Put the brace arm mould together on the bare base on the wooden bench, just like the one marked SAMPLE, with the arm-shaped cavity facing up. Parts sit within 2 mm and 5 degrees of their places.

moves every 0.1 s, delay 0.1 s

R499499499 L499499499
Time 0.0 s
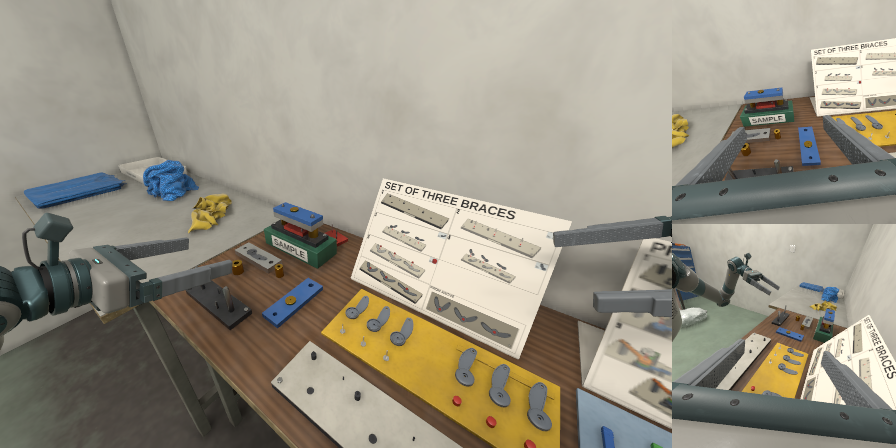C530 R583561323411535530532498595128e658603252 L439578352553532579583499445128e361623269

R499497499 L499497499
R500492499e500492500 L499492499e500493500
R500483499e500484500 L500484499e501485500
R500475498e500476500 L500475499e501477500
R499468498e501470501 L500468499e500471503
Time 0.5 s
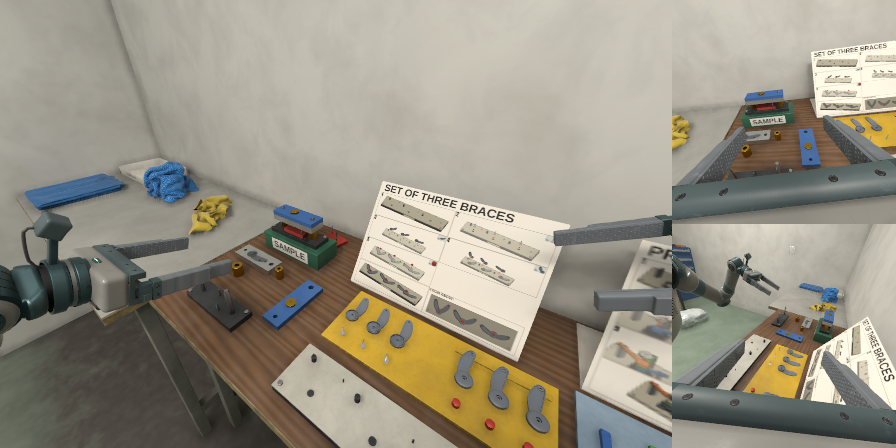C530 R583561323411535530532499595128e658604251 L439578352553532579583499445128e361624269

R499467499e502467501 L499466499e499468504
R499467499e502468501 L499467499e499469504
R500471499e501471501 L499471499e500472501
R500471499e500473501 L500472499e500473500
R500472499e500473500 L500473499e500474499
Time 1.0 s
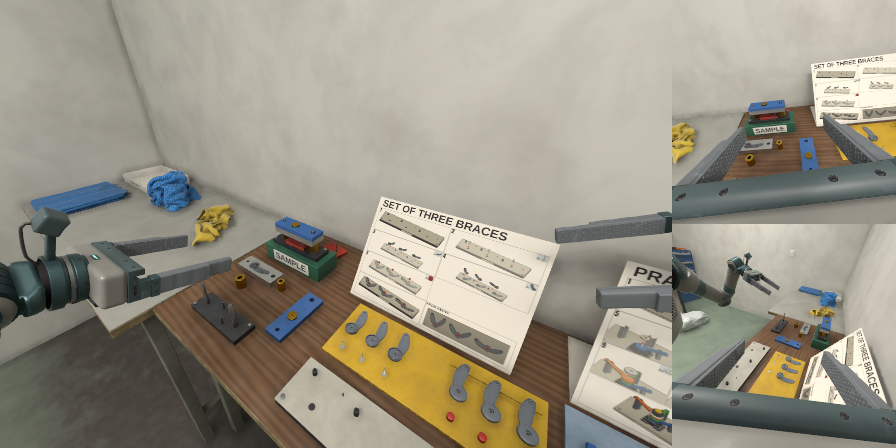C530 R583560323411535530532498595128e659603252 L439576352553533579583499445128e361623270

R499472499e500473500 L500472499e500474500
R499473499e500473500 L499473498e501474500
R499475498e499475500 L499474498e501476499
R500480498e498480499 L499480499e502480495
R500487498 L500488499e502488496
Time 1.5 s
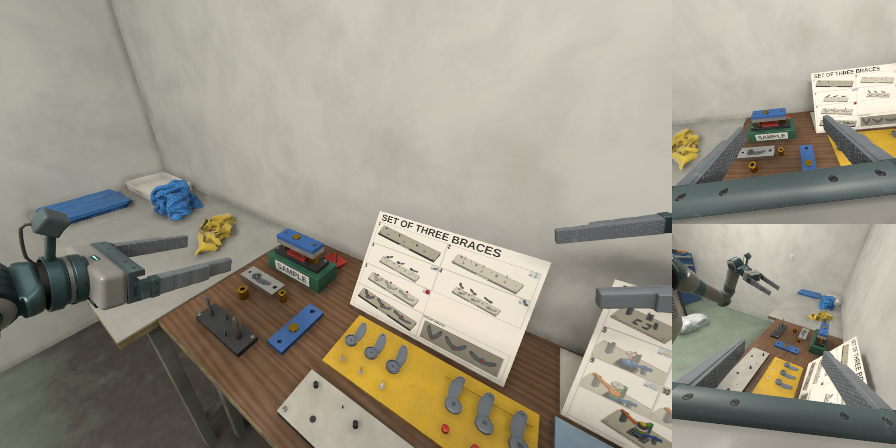C530 R583560323411535530532498595128e659603252 L439577352553533579583499445128e361623270

R499494499
hold
hold
L499498499
hold
hold
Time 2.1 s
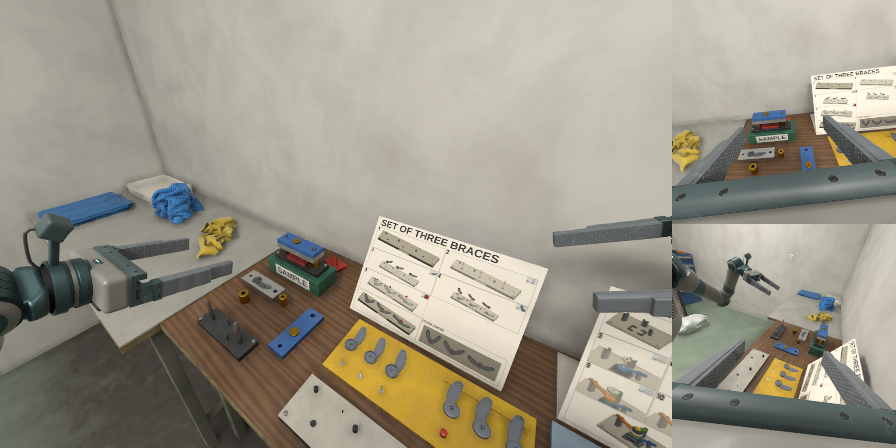C530 R583561323411535530532499595128e658603251 L439578352553533579583498445128e361623268

B500501499
B502506497
B504515494
B506524490
B508532486
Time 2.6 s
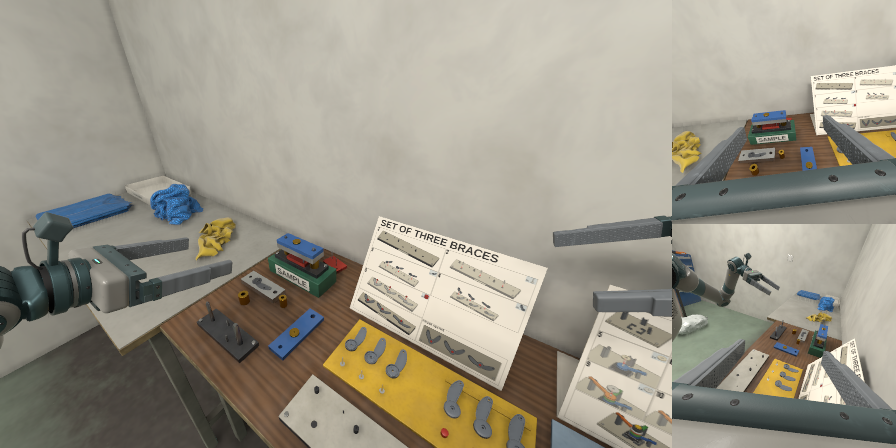C530 R582561323411535530532499595128e657603252 L439578353552533579583499445128e360623269

B510540482
B512547479
B514552477
R499499499 B515557475
B516562472
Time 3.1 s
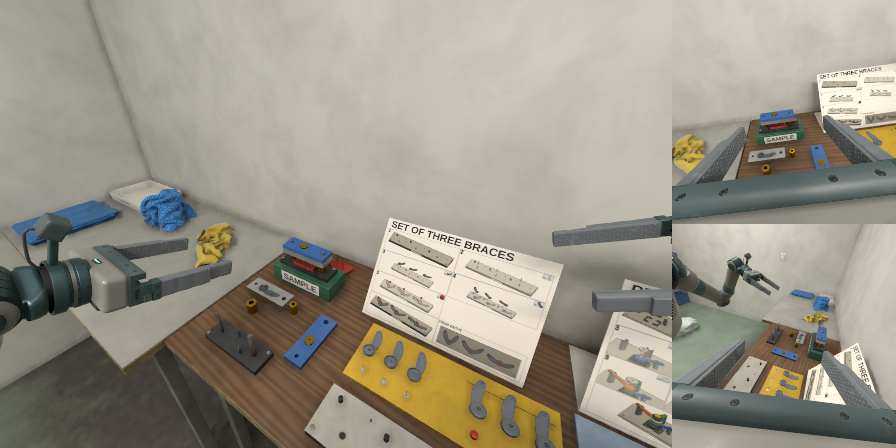C530 R582561323411535530532498595128e658603252 L439578353553533579583499445128e361623269

B518566470
B519568470
B518569469
B518569469
B518568470
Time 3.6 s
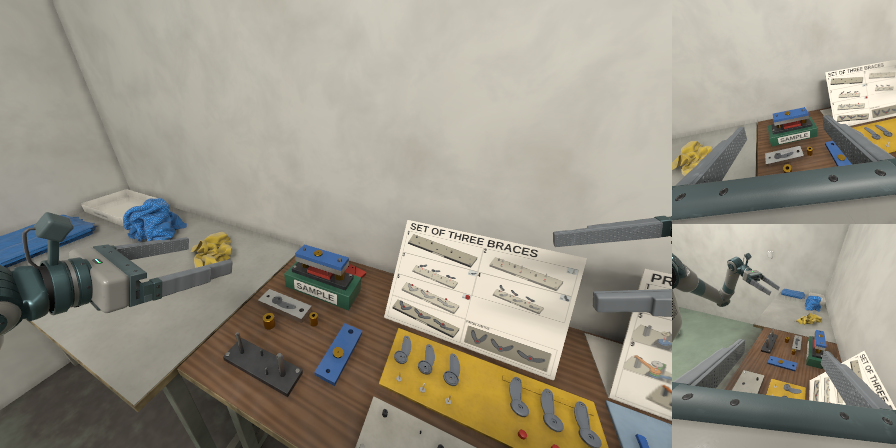C530 R583561323411535530532498595128e658603251 L439578353553533579583498445128e361623269

B518565471
B516562472
B515557474
B514552477
B512545480
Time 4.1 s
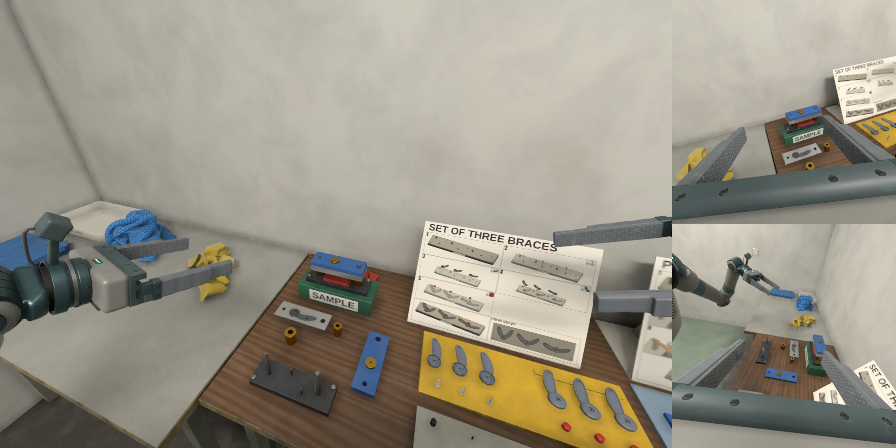C530 R583561323411535530532498595128e659603251 L439578352553532579583498445128e362623268

B510538483
B508531486
B505523490
B503514494
hold
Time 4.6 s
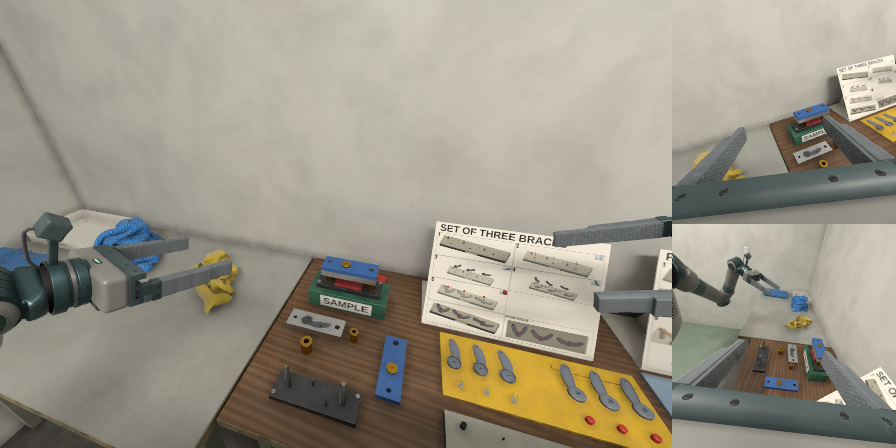C530 R583561323411535530532498595128e659603251 L439578352553532578583498445128e362623268

hold
L503500499500500500460 B500500500
L505507500500501500460
L509517502499502500460
L517531503498505502461
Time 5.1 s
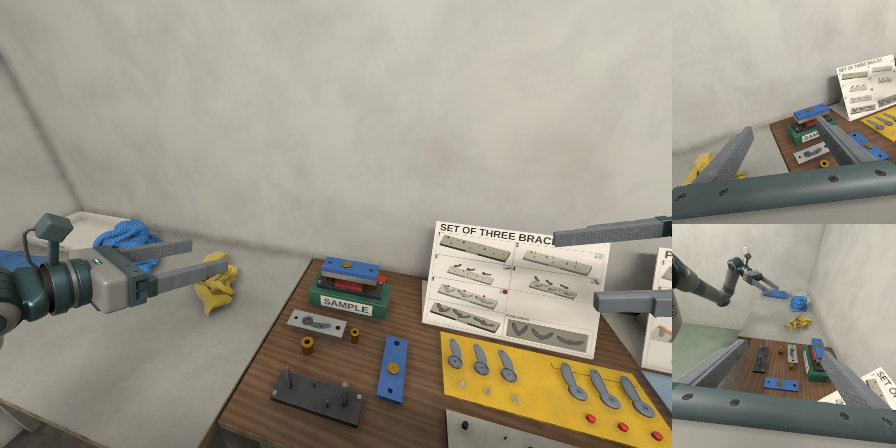C530 R583561323411535530532498595128e658603251 L439579352553533578583499445089e361623268

L526541504497508503500
L532550504495512505500
L535555504494515505500
L535557504494516506500
L535558504494517506500
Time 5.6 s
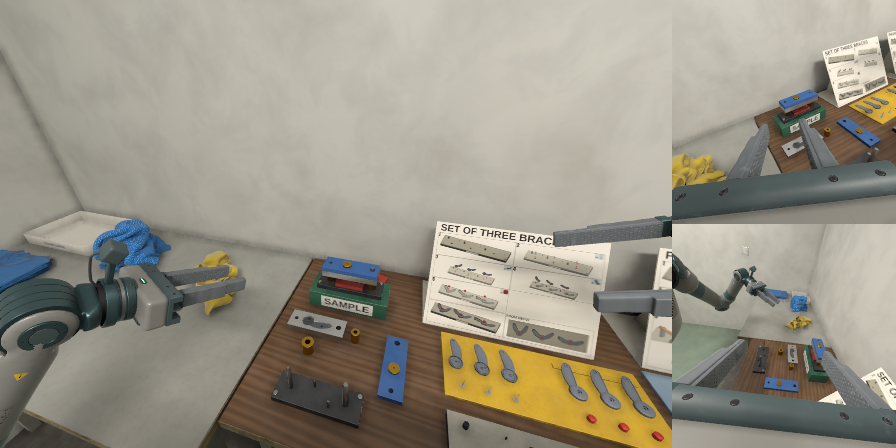C530 R583561323411535530532498595128e658603251 L449594354559538571577499436050e367631267

L535558503494517507500
L535558503495517508500
L535558503495516508500
L534557504496516508500
L532555504496515507500
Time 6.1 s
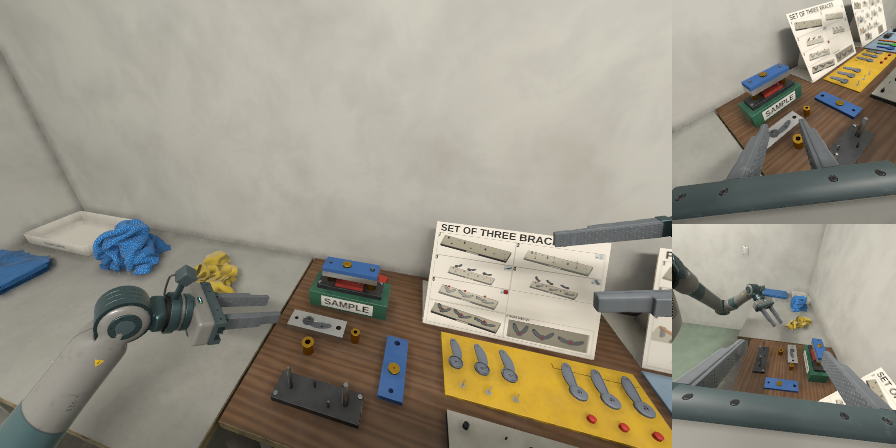C530 R583561323411535530532498595128e658603251 L466622357571551549557500418050e374636270

L530552504497513507500
L525545504498509505500
L520537504499505503500
L514527503
L510518502
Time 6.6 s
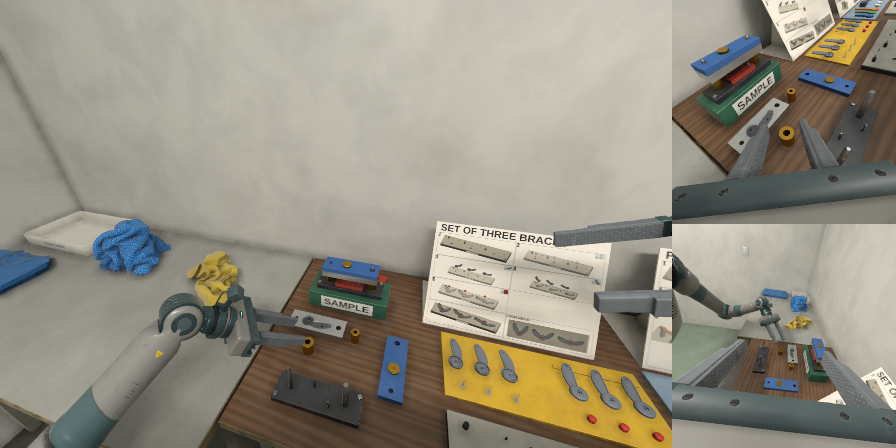C530 R583561323411535530532498595128e658603251 L478643359573559534541500409050e383640275

L505509501
L501504500500500500500
hold
hold
hold
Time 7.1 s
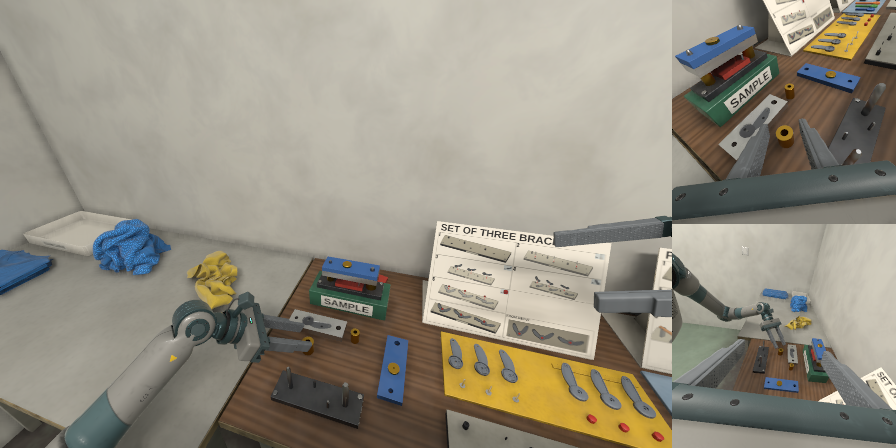C530 R583561323411535530532498595128e658603251 L481648360573559533541500409050e385642275

hold
hold
L499498499
hold
L498498499
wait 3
L502505501
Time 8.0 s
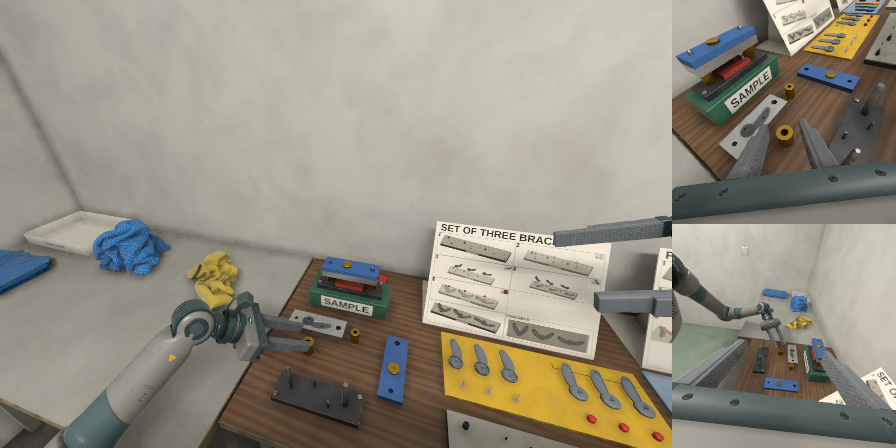C530 R583561323411535530532498595128e658603251 L481648360573559533541500409050e385642275

L505512502
L507519503e512510497
L507522503
L506521503
L504518502
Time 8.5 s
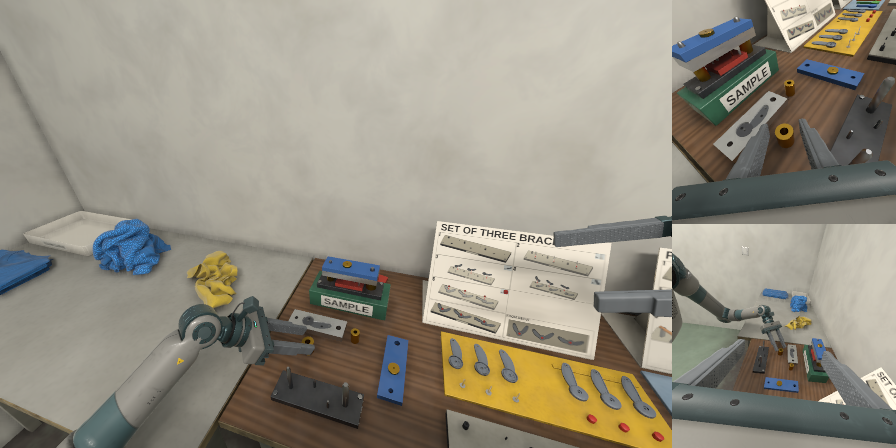C530 R583561323411535530532498595128e658603251 L483653361574559533541500409050e388645274

L502514501
L501509500
L500505500
hold
hold
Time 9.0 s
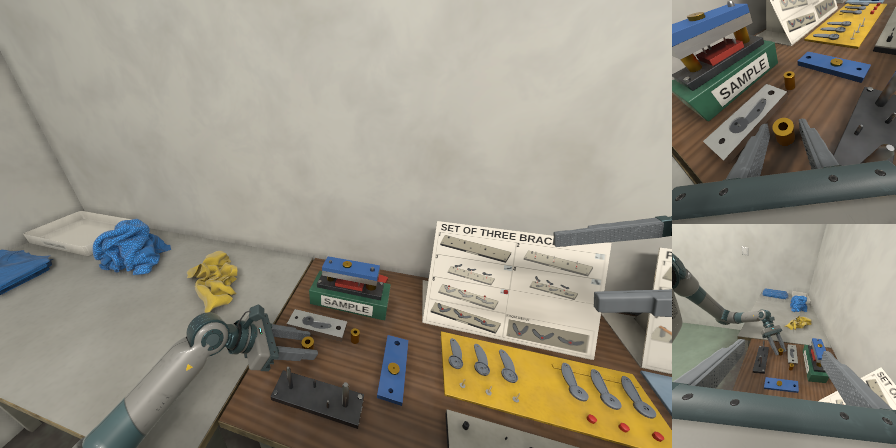C530 R583561323411535530532498595128e658603251 L484659362573559533541500409050e390646273

hold
L499499499500500500460
L499499499500500500460
L499499499500500500460
L499499499500500500490
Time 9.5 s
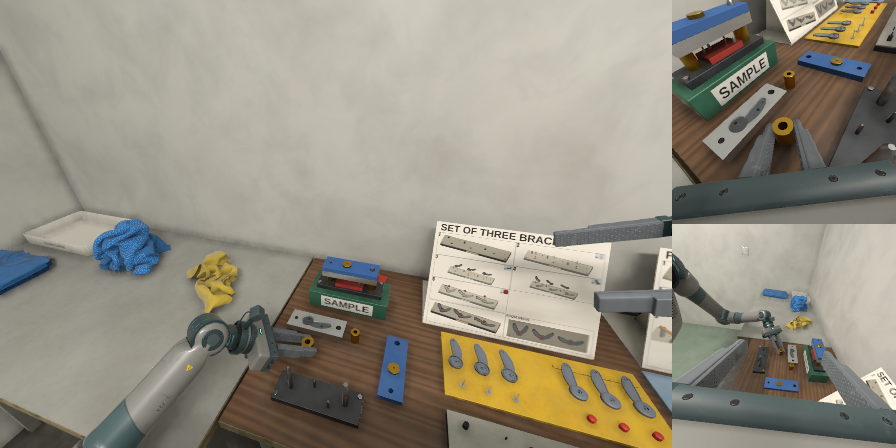C530 R583561323411535530532498595128e658603251 L484660362573559533541500409031e390647273

L499499499500500500490
L499499499500500500490
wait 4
L499490499
L500479497
L505465490
L512458480
L520458468
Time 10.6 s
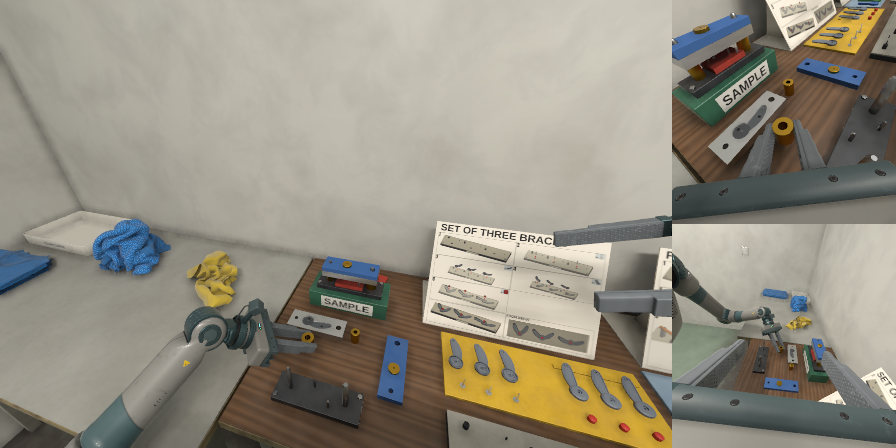C530 R583561323411535530532498595128e658603251 L485653360573560533541500409031e389645274

L526461459
L530466453
L532470451e519511502
L531474451
L530478453500501499500
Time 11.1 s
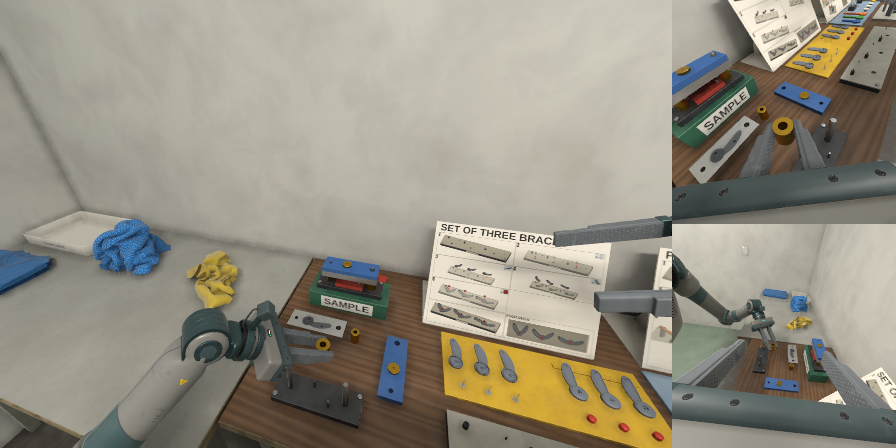C530 R583561323411535530532499595128e658603251 L496639345573560533541500409031e393646277

L526484458
L521490465
L514499476500500499500
L508505486
L503506493
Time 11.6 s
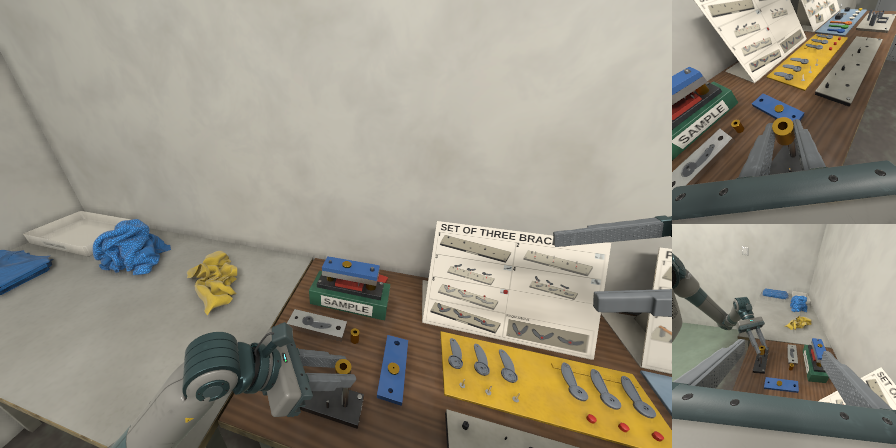C530 R583561323411535530532499595128e658603251 L507633328573559533541500409031e402651277

L500503497
hold
hold
hold
L500503499
L500507499
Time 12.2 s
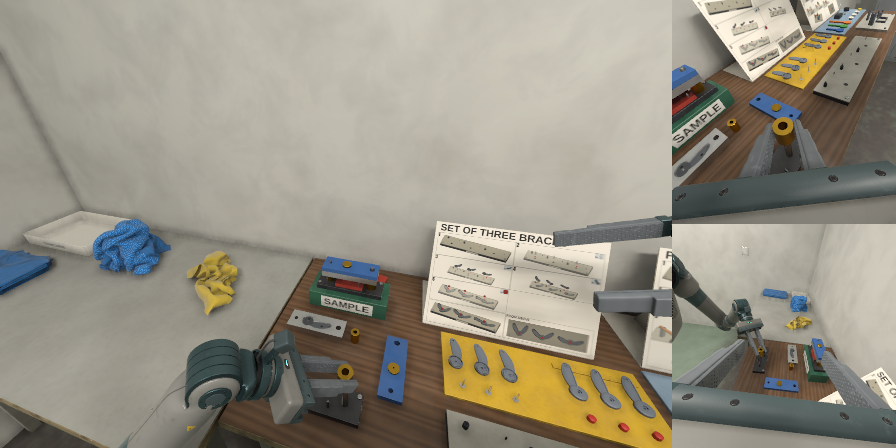C530 R583561323411535530532498595128e658603251 L507635327574559533541500409031e402652275

L500510499
L500510499
L499512499
L499515499
L499520499
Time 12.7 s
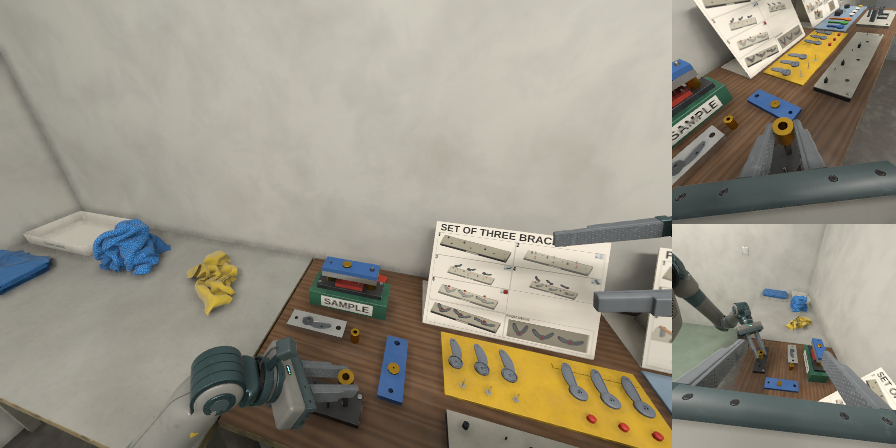C530 R583561323411535530532498595128e658603251 L508639327574559533541500409031e402653272

L499524499
L499525499
L499526499
L499523499
L499520499
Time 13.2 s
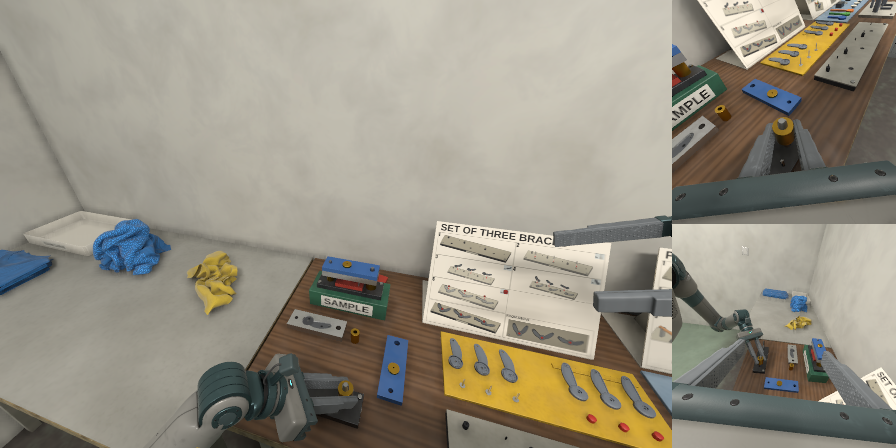C530 R583561323411535530532498595128e658603251 L508650327574559533541500409031e400655264

L499514499
L499510499
L499505500
L499502499
hold
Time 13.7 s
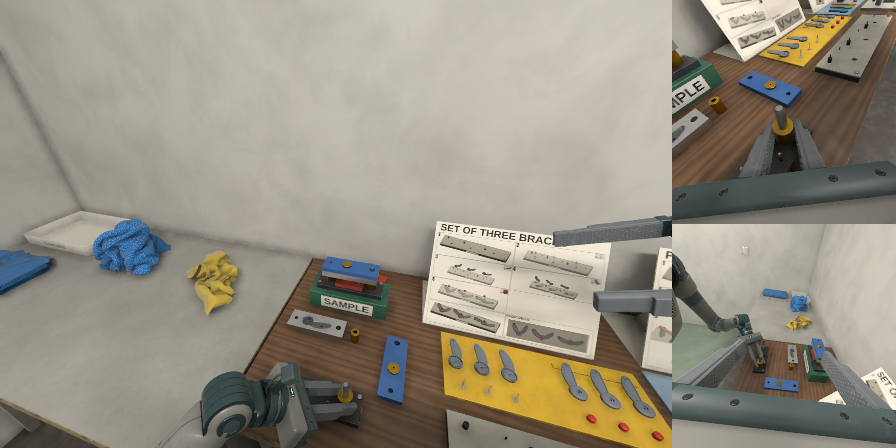C530 R583561323411535530532498595128e658603251 L508656327574559533541500409031e399657259

hold
L499500499500500500515
hold
hold
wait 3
L497490498
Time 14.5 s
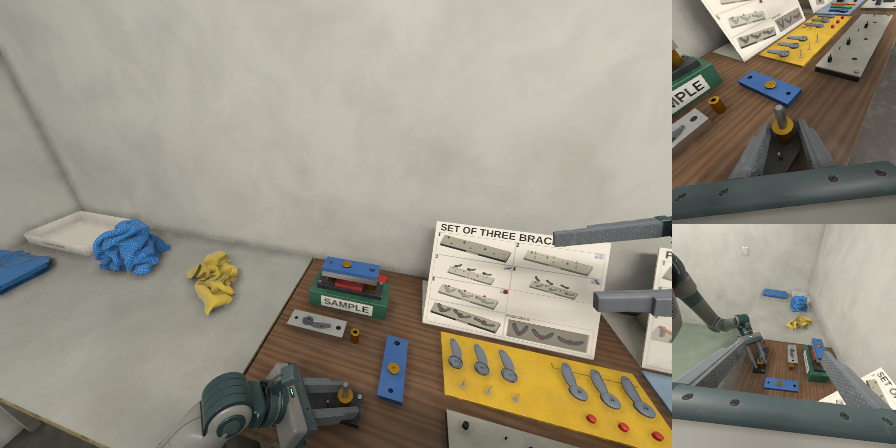C530 R583561323411535530532498595128e658603251 L508656327574559533541500409046e399657259

L493479497
L489463495500501500500
L486452494500503500500
L484443497500509500500
L485443504500516500496
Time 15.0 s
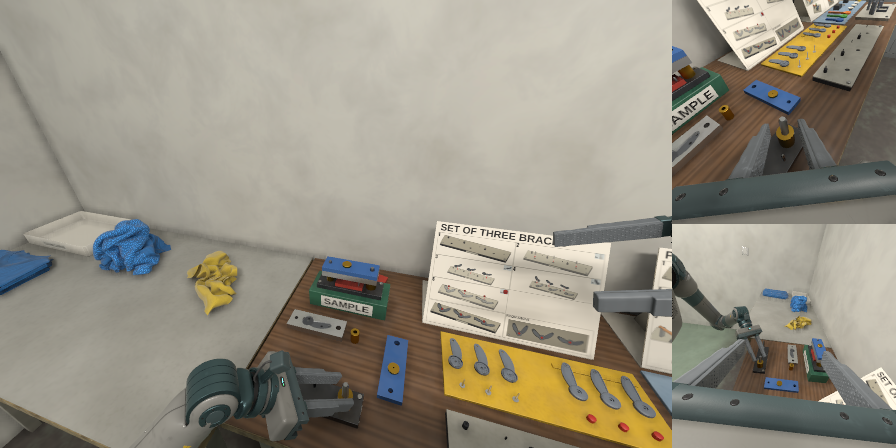C530 R583561323411535530532498595128e658603252 L504644326574559532539500408046e397654265

L492456522500521500500
L499475539500523500500
L506495551500524499500e512473549
L510509554500523499500e522480544
L511517555500523499500e531483542
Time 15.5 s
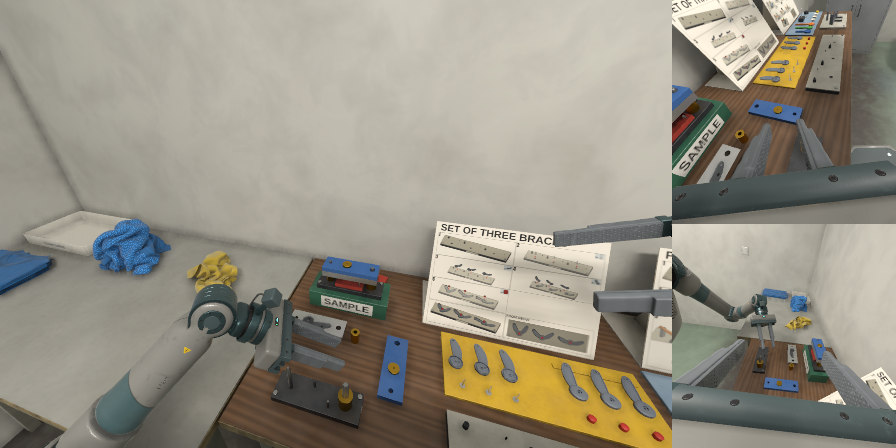C530 R583561323411535530532498595128e658603251 L503631339580559508509500400042e393639288

L511521554500523499500
L512523552500522499500
L512524549501519500500
L512524541501513500500
L511523532501507501500
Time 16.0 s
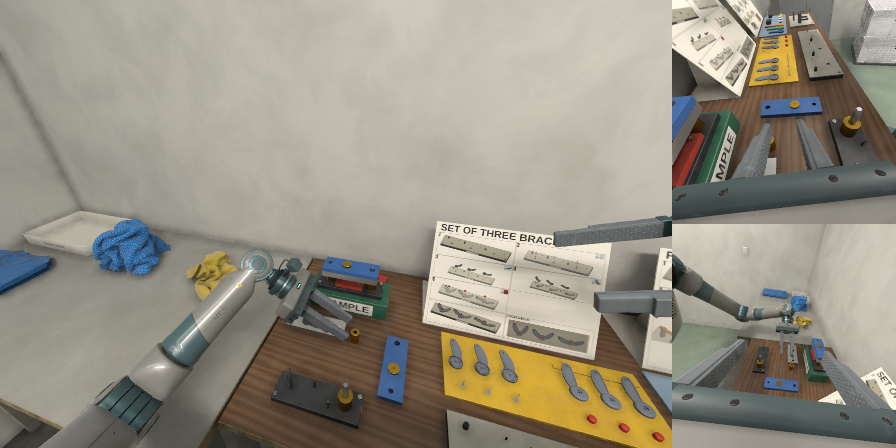C530 R583561323411535530532498595128e658603251 L508641362579558481477499403042e408631306

L509520519501503501500
L507516508
L504510502
hold
hold
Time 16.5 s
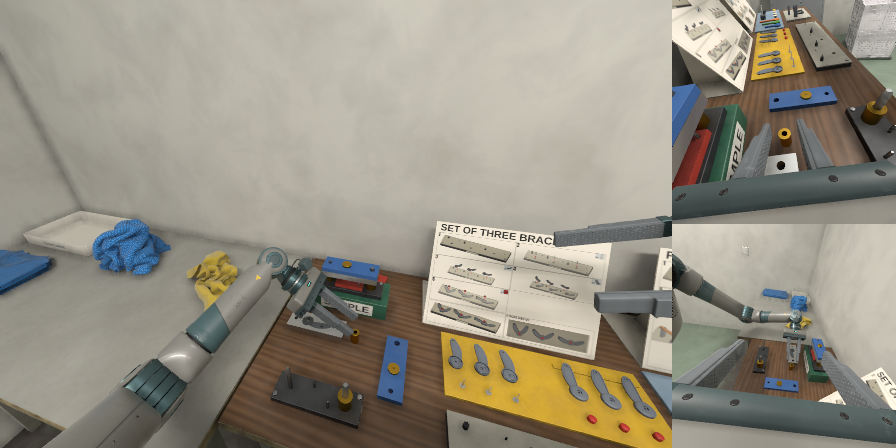C530 R583561322411535530532498595128e658603251 L512648368578558477472500404042e417627312

hold
hold
L503505498
L506512497
L508519496500499500500
L507521497
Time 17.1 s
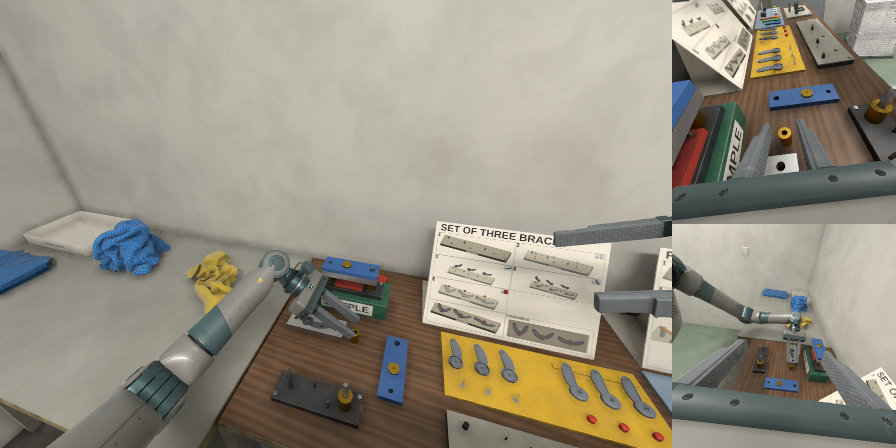C530 R583561323411535530532498595128e658603251 L513651368578559477472500404042e418628312

L506520497
L504517498
L502513498
L501510499
hold
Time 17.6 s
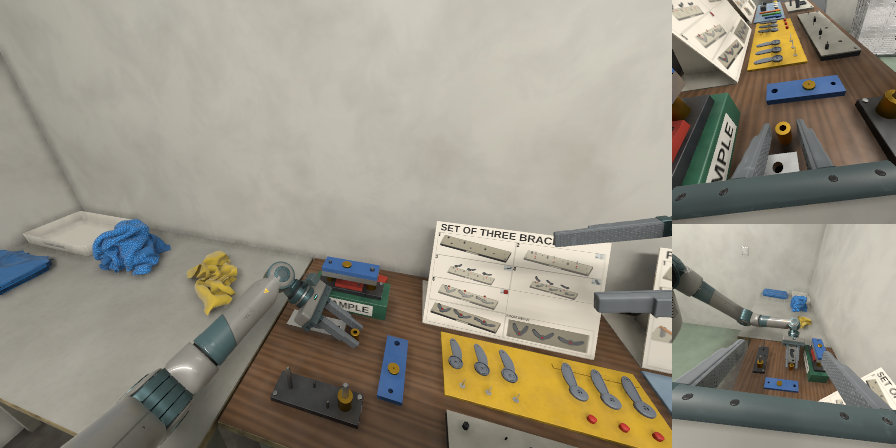C530 R583561323411535530532498595128e658603251 L516659367578558478473500404042e420631310

hold
hold
L499499499500500500460
L499499499500500500460
L499499499500500500460
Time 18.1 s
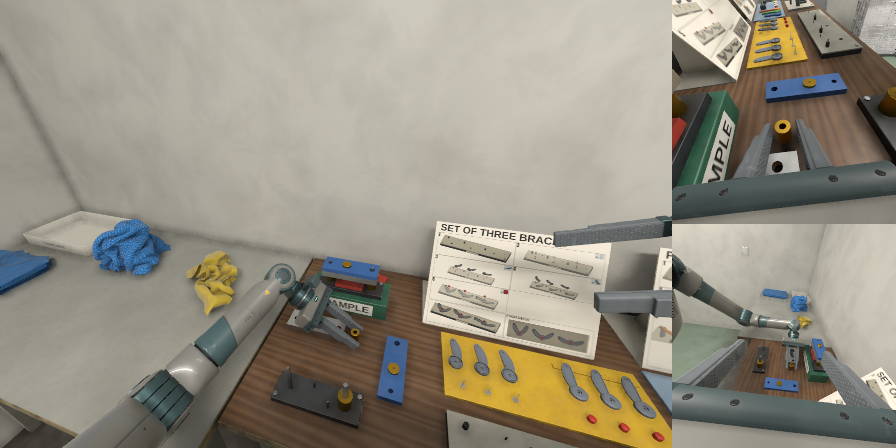C530 R583561323411535530532498595128e658603251 L516660368578558478473500404025e420632309

hold
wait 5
L499490498
L497480497
L491467492e490496500
L483460485500498500500
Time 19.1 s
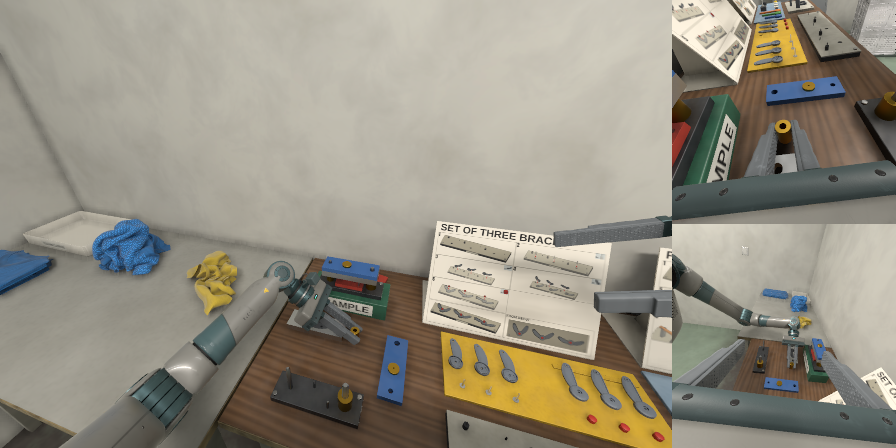C530 R583561323411535530532499595128e658603251 L515656367578559478473500404023e419631310

L472460476500494499500
L463464469500490499500
L458471464500488499500
L456474462500487499500
L455477461499487499500
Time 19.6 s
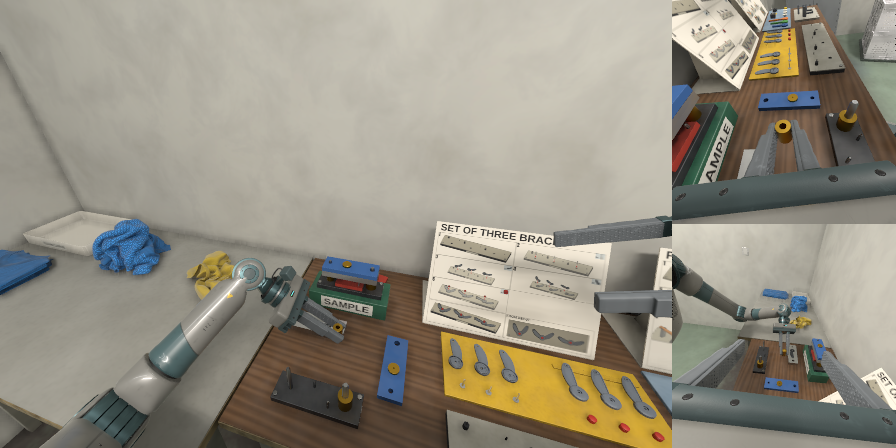C530 R583561323411535530532498595128e658603251 L502641356580559489486501401023e404633302

L455479462499487499500e451505457
L456481463499488499500
L458484465500489499500
L463489468500492499500
L470494473
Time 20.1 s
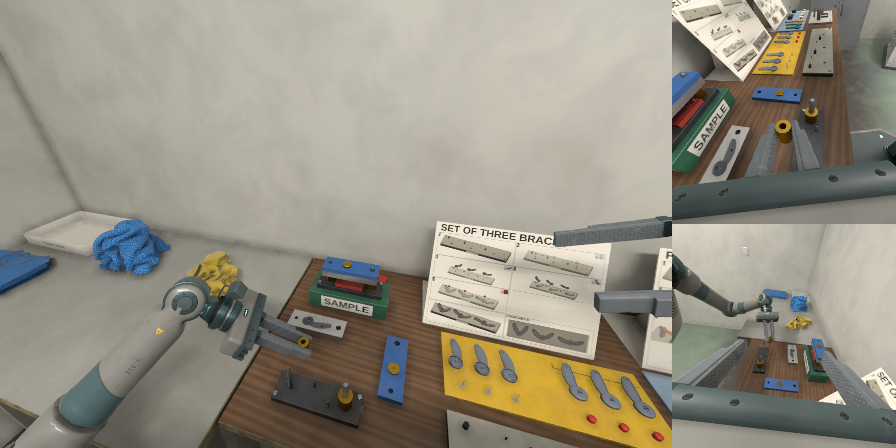C530 R583561323411535530532498595128e658603251 L484634341581559504505501400023e382634283

L480502482
L489507491
L495507496
hold
hold
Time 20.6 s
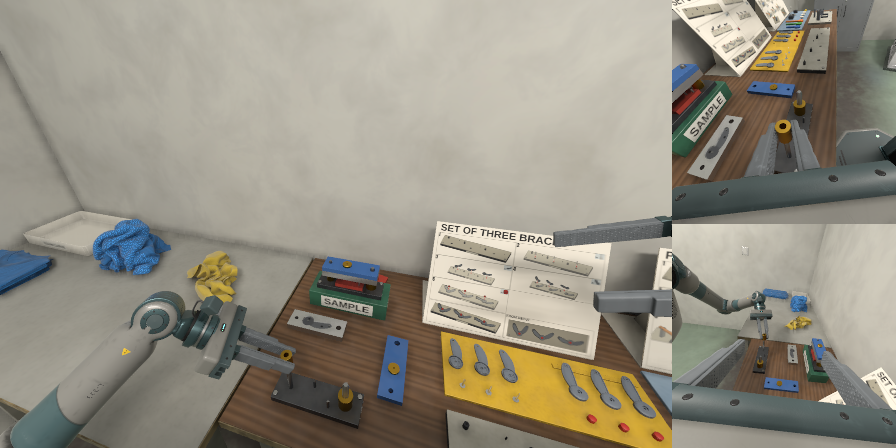C530 R583561323411535530532499595128e658603251 L478635335581558506507500400023e374634273

hold
L500504499
L500508499
L500510499
L500510499
L500511499
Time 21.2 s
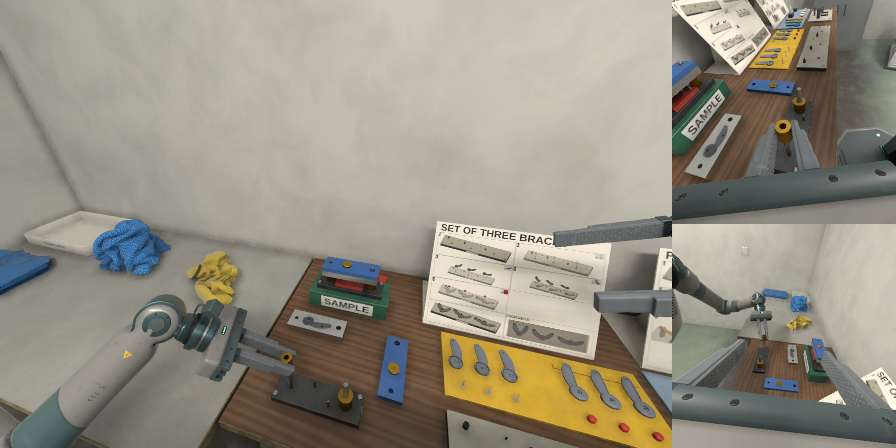C530 R583561323411535530532498595128e658603251 L478637335581558506507500400023e374634272

L499514499
L499520499500499501500
L499525499
L499527499
L499526499500500500500
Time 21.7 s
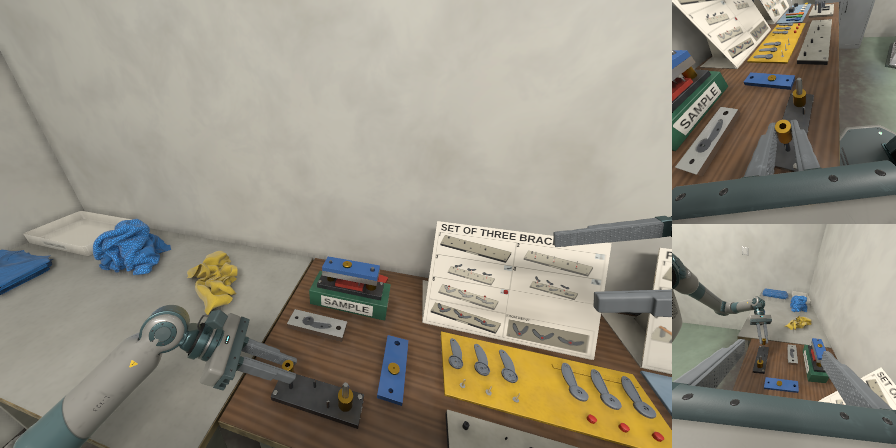C530 R583561323411535530532498595128e658603251 L478645335581559506507500400023e374637269

L499523499
L499519499
L499515499
L500511499
hold
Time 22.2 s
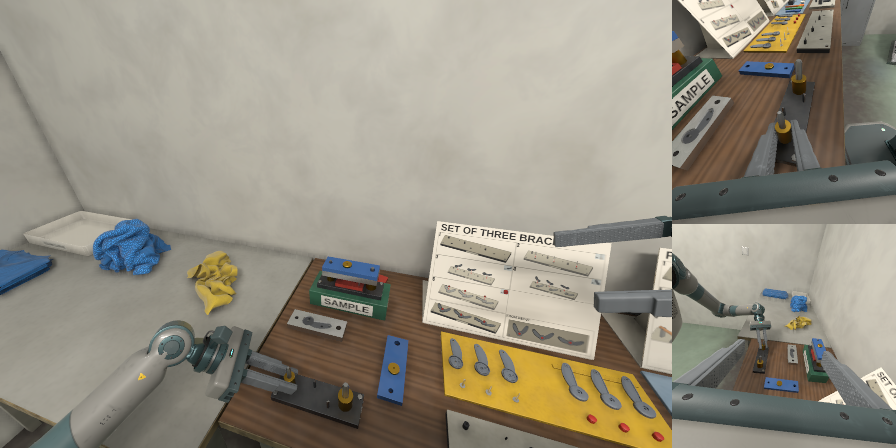C530 R583561323411535530532498595128e658603251 L478654335581559506507500400023e375640265

hold
L499500499
hold
hold
L499500499500500500515
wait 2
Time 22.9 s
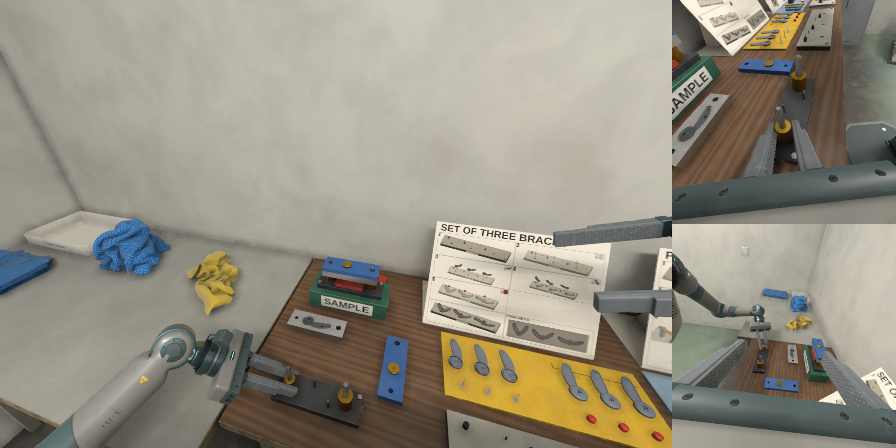C530 R583561323411535530532498595128e658603251 L478656335581559506507500400038e376640264

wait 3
R495504507500500500460 L497489499
R491510517500500499460 L494478499e497494506
R485519531499501498460 L490462499e492488511
R480525542499501496477 L487450498e488482515
R477531550498502493500 L482441496e483476516
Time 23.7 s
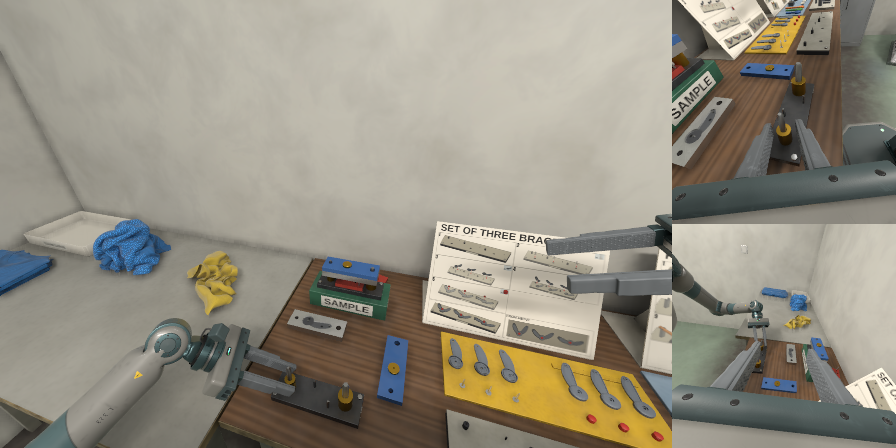C530 R580564328412536530532499595076e658603254 L476650335581559506507500400038e374638266

R476534554497503491500e492490540 L478438493
R476535556496504489500e486495548 L473441487500501499500
R475536556496505489500 L470447482500501498500
R475536556496505489500 L470457479
R475536556496505489500 L472467479
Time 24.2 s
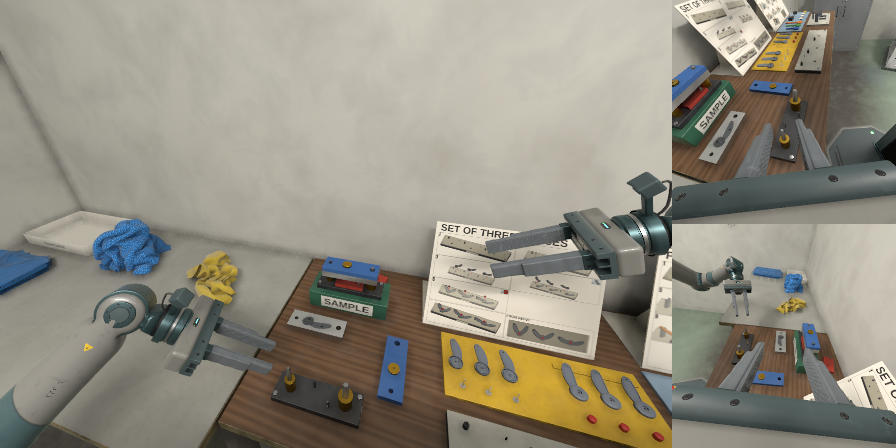C530 R571579351418548530534499594065e654599270 L467626331581558506507500400038e365627269

R476535556496505488500 L478478482
R476535557496504488500 L484486487
R476535557496504488500 L491492493
R476536557495504489500
R476536556495505489500
